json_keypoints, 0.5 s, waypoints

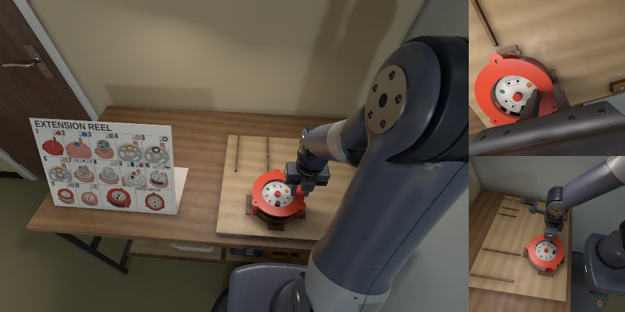R 377 -16 899, -2 -4 -100, -1 -100 4, 29. Base. Camera 16 159 1511, 62 5 -78, 7 -100 0
{"arm": {"points": [379.0, -11.8, 1019.3, 377.3, 8.5, 898.5, 377.0, -40.8, 900.3]}, "base": [0.0, 0.0, 0.000]}

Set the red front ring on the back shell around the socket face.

{"arm": {"points": [381.6, -8.5, 1011.1, 377.5, -5.8, 890.8, 377.4, -25.7, 892.0]}, "base": [-0.1, 0.0, 0.000]}
